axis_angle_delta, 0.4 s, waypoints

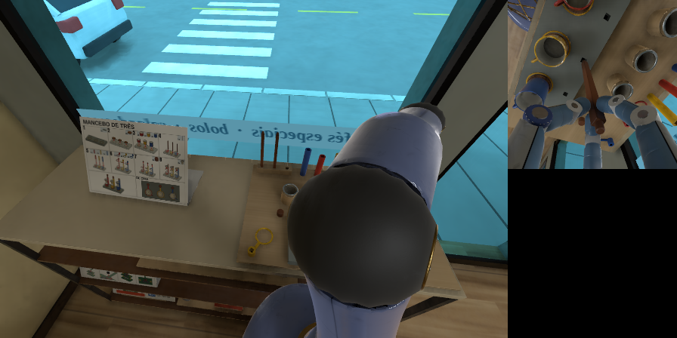R 407 -83 236, 15 0 -99, 99 -1 15, 10, tips 0 -11 146, 12 7 148, -12 7 148. Base. Camera 20 161 698, 69 9 -72, 12 -99 0

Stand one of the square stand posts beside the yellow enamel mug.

position: -0.3 0.2 -0.7; gripper: 0.0; thumb: 0.0 0.0 0.1; index: -1.1 -0.1 -0.5; middle: 1.0 -0.1 -0.4
base: 0.0 0.0 0.0
